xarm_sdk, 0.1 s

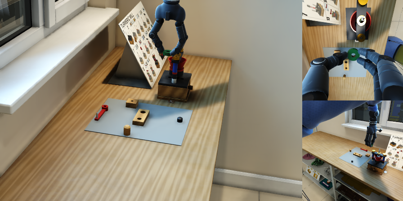R 775 -178 223, 0 1 -100, -100 -8 0, 27, tips 0 -25 176, 15 25 178, -15 24 177. Base. Camera 261 1483 814, 29 -86 -42, -94 -35 6
arm.set_servo_cartesian([775.0, -178.1, 222.7, -179.9, 0.3, -85.2])
arm.set_gripper_position(152)
arm.move_thumb(0.0, -25.4, 175.8)
arm.move_index(15.2, 24.7, 177.7)
arm.move_middle(-15.2, 23.9, 177.4)
base.move(0.0, 0.0, 0.0)

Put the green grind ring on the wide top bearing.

arm.set_servo_cartesian([769.8, -226.8, 238.0, -179.9, -0.1, -83.2])
arm.set_gripper_position(68)
arm.move_thumb(0.0, -16.3, 172.8)
arm.move_index(15.2, 16.4, 175.6)
arm.move_middle(-15.2, 16.2, 175.4)
